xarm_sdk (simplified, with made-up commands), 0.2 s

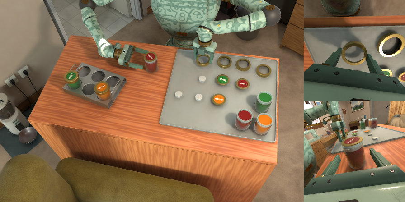R 492 -143 66, 5 99 -14, 100 -5 1, 90. L 413 159 39, 0 0 -100, 25 97 0, 74. Base. Camera 1493 249 1297, -51 -20 -84, -23 97 -9
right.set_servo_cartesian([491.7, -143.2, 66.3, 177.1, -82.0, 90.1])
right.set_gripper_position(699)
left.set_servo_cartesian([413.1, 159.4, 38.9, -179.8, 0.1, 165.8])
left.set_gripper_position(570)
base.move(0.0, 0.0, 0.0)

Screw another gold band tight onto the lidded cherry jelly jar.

right.set_servo_cartesian([493.7, -118.4, 55.8, 177.0, -82.0, 90.2])
right.set_gripper_position(668)
left.set_servo_cartesian([420.9, 131.2, 71.4, -179.8, 0.1, 173.8])
left.set_gripper_position(493)
base.move(-0.1, 0.0, 0.0)
